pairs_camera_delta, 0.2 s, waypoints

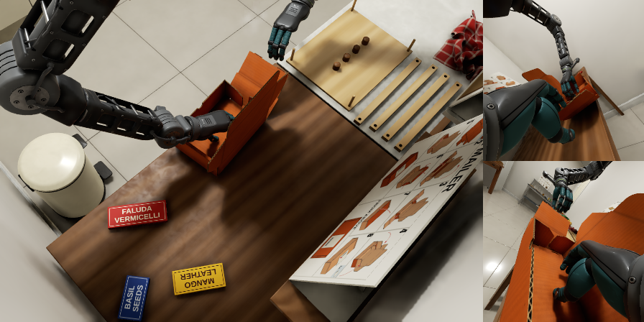R -49 -79 1202, 27 33 91, 85 -52 -7, 40, tips 15 19 125, 21 74 125, 4 74 126, -13 75 122. L 106 -318 1231, -16 79 59, 49 -46 74, 49, tips 15 -15 124, 21 -79 126, 4 -79 125, -12 -80 122. Base. Camera 1079, 5 -43 -90

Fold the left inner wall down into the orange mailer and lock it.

R: position x=-2 y=+3 z=+6 rotation rx=+0.1 ry=+0.3 rz=-0.1 grip=+12 thumb thumb_x=+3 thumb_y=-11 thumb_z=+1 index index_x=+0 index_y=+0 index_z=+0 middle middle_x=+0 middle_y=+0 middle_z=+0 | L: position x=-3 y=+11 z=+20 rotation rx=+0.2 ry=+0.1 rz=-0.1 grip=+1 thumb thumb_x=+0 thumb_y=+0 thumb_z=+0 index index_x=+0 index_y=+0 index_z=+0 middle middle_x=+0 middle_y=+0 middle_z=+0 ring ring_x=+0 ring_y=+0 ring_z=+0 | base forward=+0 left=+0 turn_left=+0.0
